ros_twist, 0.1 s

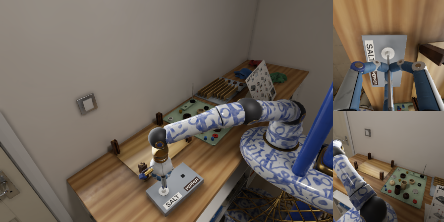R 345 558 108, 3 0 -100, 81 -58 2, 1, tips 0 -8 131, 8 5 131, -7 4 131. Base. Camera -47 884 812, 59 -57 -56, -72 -69 -6

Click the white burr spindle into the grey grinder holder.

twist: {linear: {x: 0.000, y: 0.000, z: 0.023}, angular: {x: 0.00, y: 0.00, z: 0.00}}
gripper: {position: 0.012}
thumb: {thumb_x: 0.000, thumb_y: 0.000, thumb_z: 0.000}
index: {index_x: 0.000, index_y: 0.000, index_z: 0.000}
middle: {middle_x: 0.000, middle_y: 0.000, middle_z: 0.000}
cmd_vel: {linear: {x: 0.000, y: 0.000}, angular: {z: 0.00}}
